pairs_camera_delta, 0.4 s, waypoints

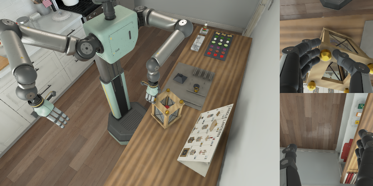R -460 135 893, 6 61 79, 94 23 -25, 126, tips 0 -75 145, 23 74 147, 0 74 147, -23 74 147. L 95 38 1178, 7 61 79, 60 -66 46, 26, tips 0 22 145, 23 -20 147, 0 -21 146, -23 -21 146. Base. Camera 1188, -6 -60 -80

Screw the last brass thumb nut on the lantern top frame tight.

R: position x=+0 y=+0 z=+0 rotation rx=+0.0 ry=+0.0 rz=+0.0 middle middle_x=+0 middle_y=+0 middle_z=+0 ring ring_x=+0 ring_y=+0 ring_z=+0 | L: position x=-3 y=+6 z=-3 rotation rx=-3.0 ry=-31.8 rz=-41.5 grip=-12 thumb thumb_x=+0 thumb_y=-6 thumb_z=+0 index index_x=+0 index_y=+8 index_z=+0 middle middle_x=+0 middle_y=+7 middle_z=+0 ring ring_x=+0 ring_y=+8 ring_z=+0 | base forward=+0 left=+0 turn_left=+0.0
